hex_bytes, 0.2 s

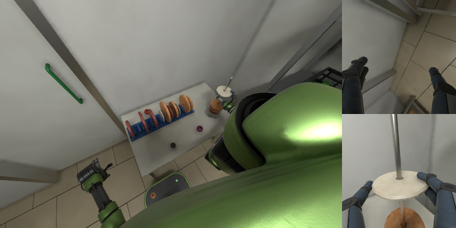R 412 631 625, 2 -3 100, 100 -1 -2, 92, tips 0 -64 146, 12 46 147, -12 45 146. L -487 879 138, -45 78 45, 54 63 -56, 126, tips 0 75 145, 12 -74 147, -12 -74 147. Base. Head -29 56. Camera 922, 0 83 56, 100 0 0

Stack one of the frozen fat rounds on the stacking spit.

5B37FC7FA800800800633800800800800800800800800800800800800800800800000800800800800800800800800800800800800800800
